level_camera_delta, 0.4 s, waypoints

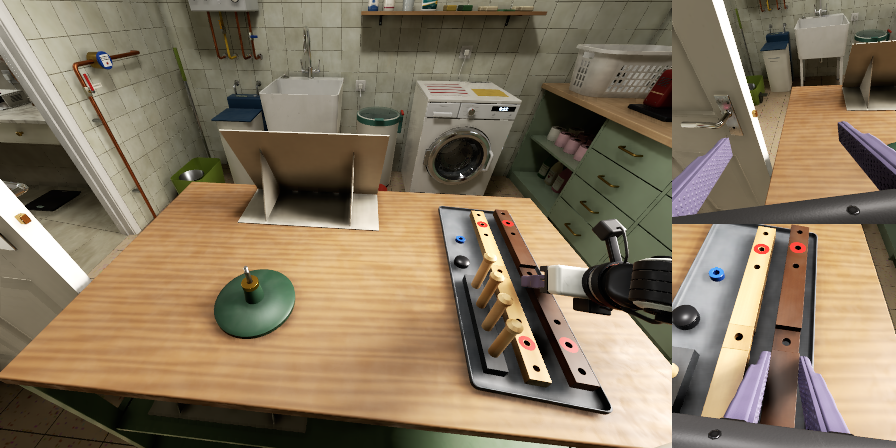R 436 462 365, 12 77 63, 98 0 -19, 33. L -492 171 159, -11 42 90, 99 0 13, 128. Base. Camera 502, 0 63 78, 100 0 0

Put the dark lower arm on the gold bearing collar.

R494357498499465499467 L500500499500500500500
